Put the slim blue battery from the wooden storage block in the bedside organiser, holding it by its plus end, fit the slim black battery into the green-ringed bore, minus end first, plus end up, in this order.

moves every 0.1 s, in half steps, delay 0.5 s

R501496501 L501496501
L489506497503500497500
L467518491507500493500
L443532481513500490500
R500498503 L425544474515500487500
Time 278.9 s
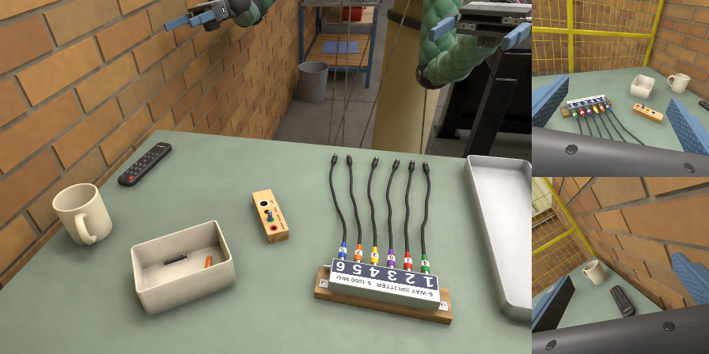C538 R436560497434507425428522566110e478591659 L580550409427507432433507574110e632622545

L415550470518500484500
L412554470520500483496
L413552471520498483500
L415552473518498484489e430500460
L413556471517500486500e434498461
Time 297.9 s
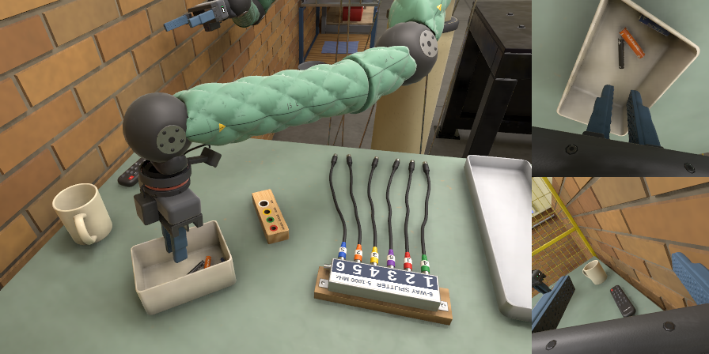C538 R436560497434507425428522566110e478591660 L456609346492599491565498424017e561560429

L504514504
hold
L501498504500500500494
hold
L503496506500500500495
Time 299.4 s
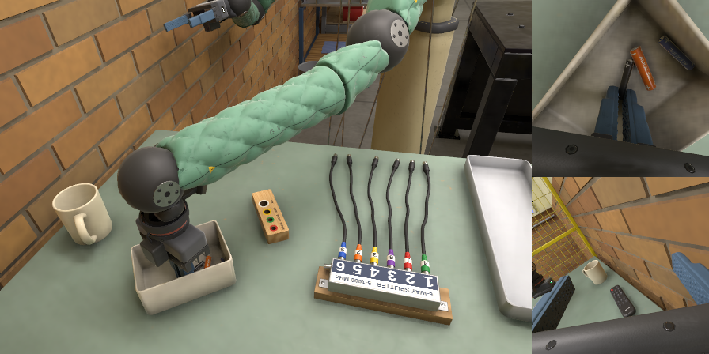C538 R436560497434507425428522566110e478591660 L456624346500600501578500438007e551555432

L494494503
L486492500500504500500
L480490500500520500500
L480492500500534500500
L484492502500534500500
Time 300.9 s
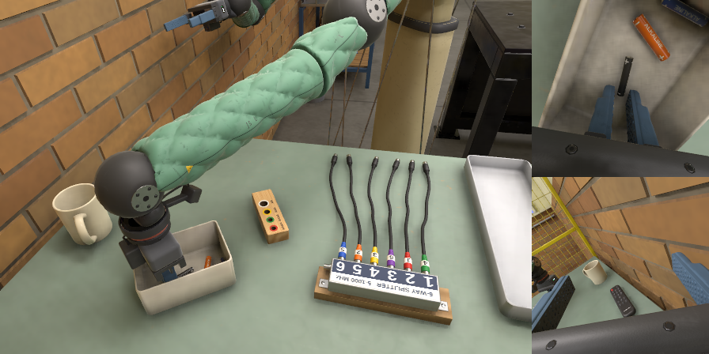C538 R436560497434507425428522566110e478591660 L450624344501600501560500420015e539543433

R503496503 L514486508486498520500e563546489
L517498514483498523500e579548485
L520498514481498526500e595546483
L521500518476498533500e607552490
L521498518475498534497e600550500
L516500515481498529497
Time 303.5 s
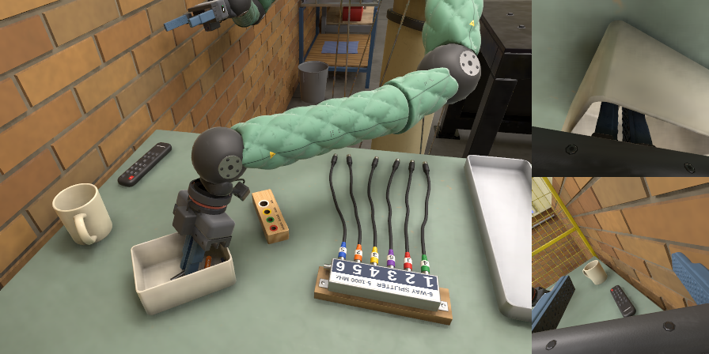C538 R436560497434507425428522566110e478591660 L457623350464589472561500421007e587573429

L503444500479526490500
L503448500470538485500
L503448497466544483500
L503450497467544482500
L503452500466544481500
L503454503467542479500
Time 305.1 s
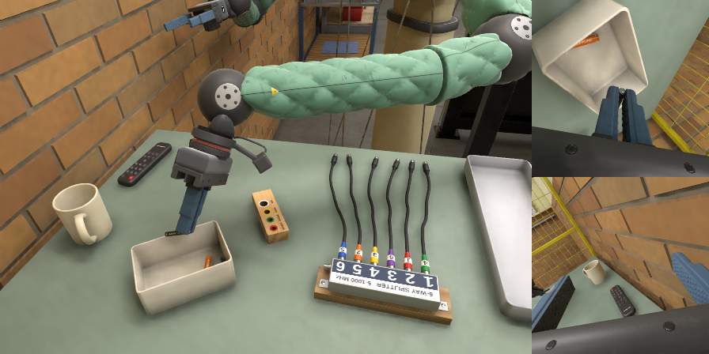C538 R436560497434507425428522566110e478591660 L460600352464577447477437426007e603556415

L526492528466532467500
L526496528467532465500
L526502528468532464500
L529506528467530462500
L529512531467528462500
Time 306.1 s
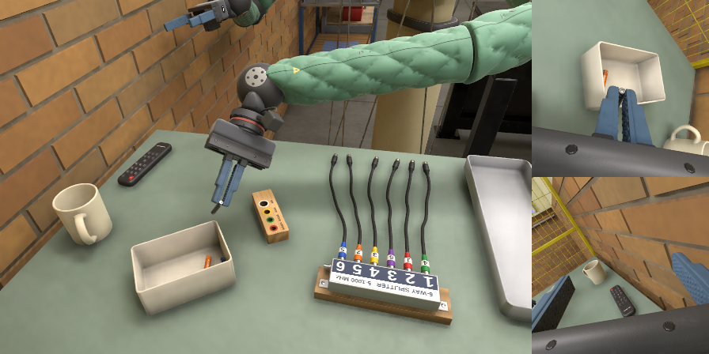C538 R436560497434507425428522566110e478591660 L473598365465559427412452503007e617542408

L512506514486508483500
L506500506
hold
hold
L521498504
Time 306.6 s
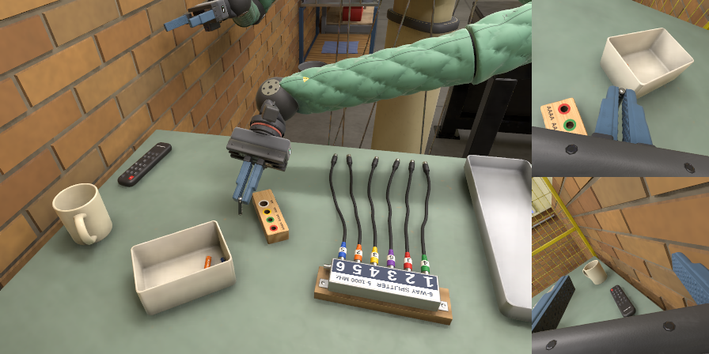C538 R436560497434507425428522566110e478591660 L480604372465549420406487533007e620540407

L541500504
L552502504
L547504506
L531508502
L511512503
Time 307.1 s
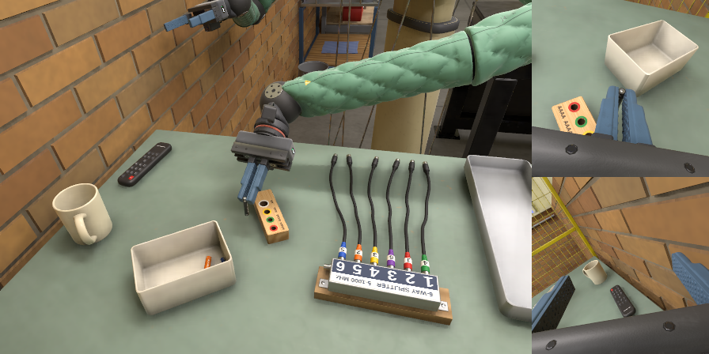C538 R436560497434507425428522566110e478591660 L482606374466546418408500538007e620540407

L503512503
L501510504
L501506501
L501504501
L503500503
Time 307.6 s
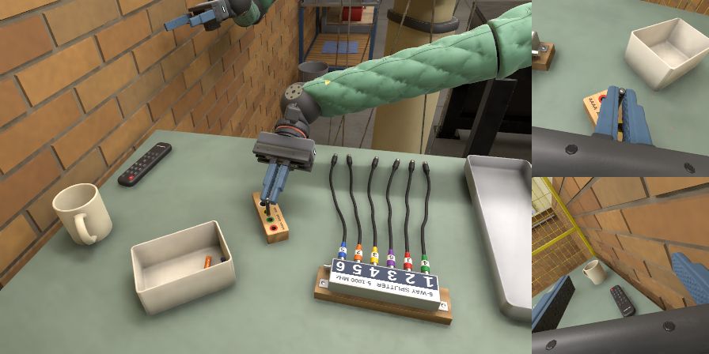C538 R436560497434507425428522566110e478591660 L492608375466546418408500538007e628536406

L501498504
hold
hold
L501496501
hold
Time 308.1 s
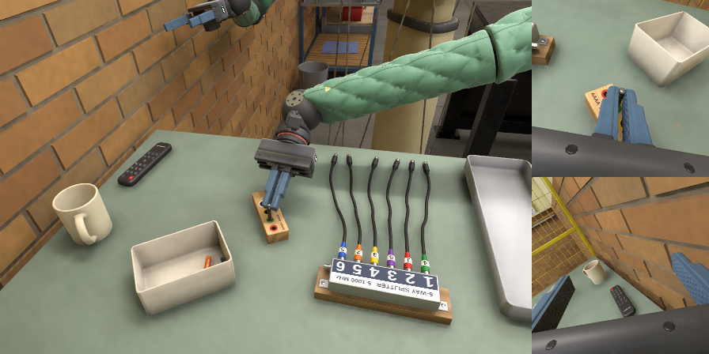C538 R436560497434507425428522566110e478591660 L493611375466546418408500538007e628537406

L501496501
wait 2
L500504503
L500512503e484510502
L501516501
L501512501
L501508504
L501500504500500500513
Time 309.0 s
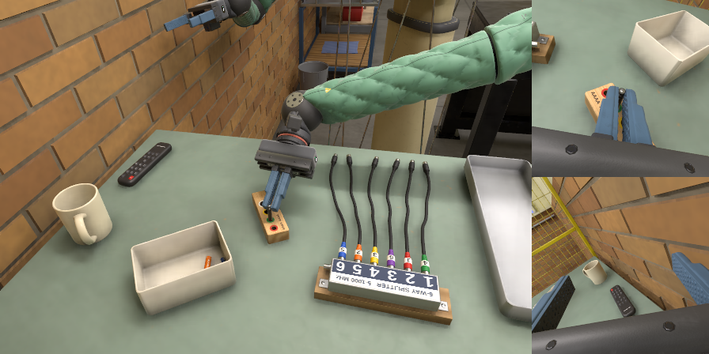C538 R436560497434507425428522566110e478591660 L493612375466546418408500538007e628537407

hold
hold
hold
hold
hold
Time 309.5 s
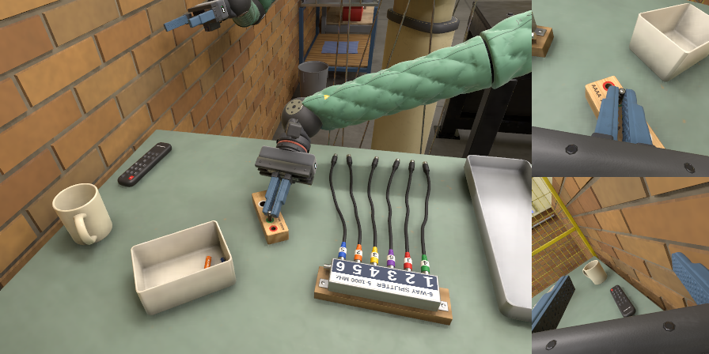C538 R436560497434507425428522566110e478591660 L493616375466546418408500538007e626539407

hold
L504480513499500501507
L510462524500500500525
L516446538507500496500
L519440546515500493540
L522438549521500493500
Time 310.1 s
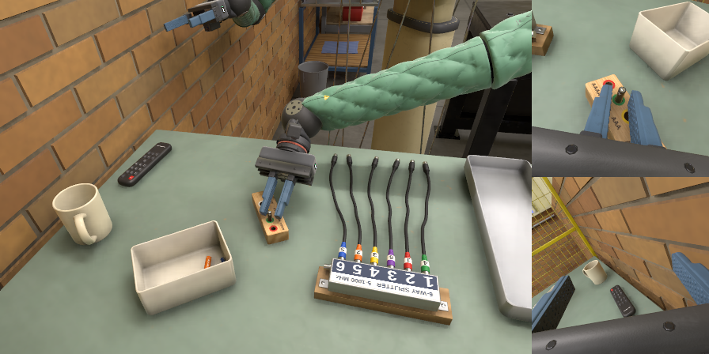C538 R436560497434507425428522566110e478591660 L493616375466546418408500538020e626539407

L519442549523500491507
L515454537520500491500
L509468525514500494500
L506482514
hold
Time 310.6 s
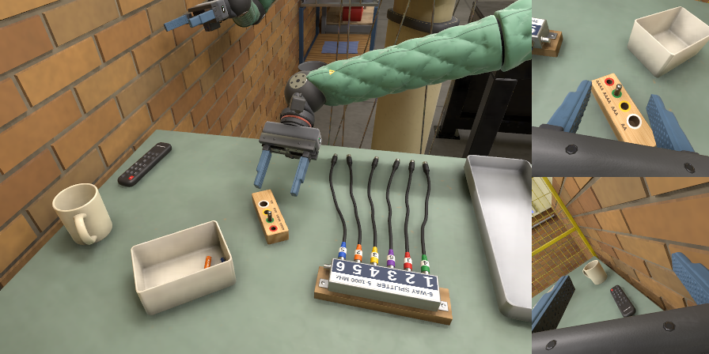C538 R436560497434507425428522566110e478591660 L496605383468553422408500538063e630533405

hold
hold
hold
hold
hold
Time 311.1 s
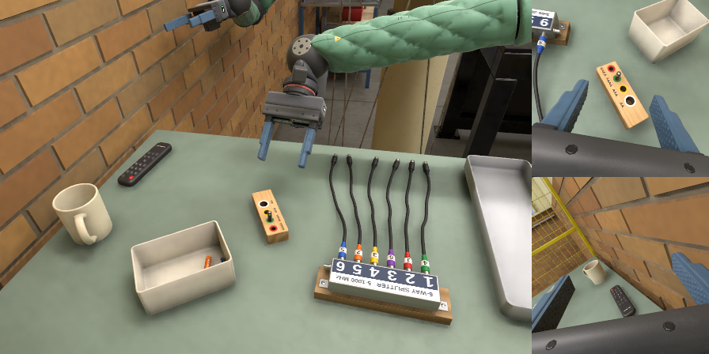C538 R436560497434507425428522566110e478591660 L499597390470564429408500538070e634526403

hold
hold
hold
hold
hold
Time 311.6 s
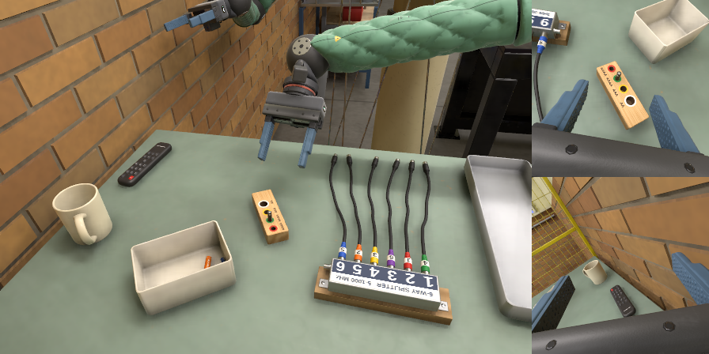C538 R436560497434507425428522566110e478591660 L499597390471564429408500538070e634526403

hold
hold
hold
hold
hold
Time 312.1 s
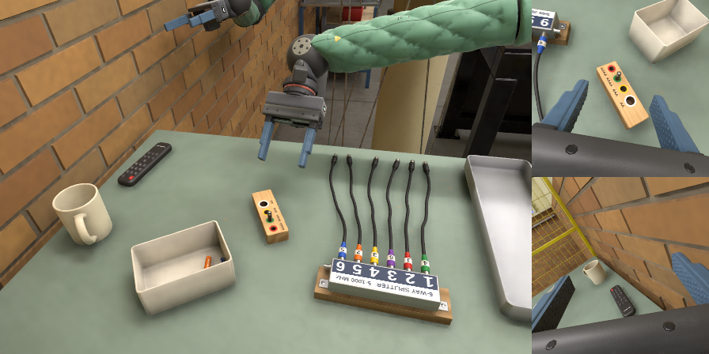C538 R436560497434507425428522566110e478591660 L499597390471564429408500538070e634526403

done
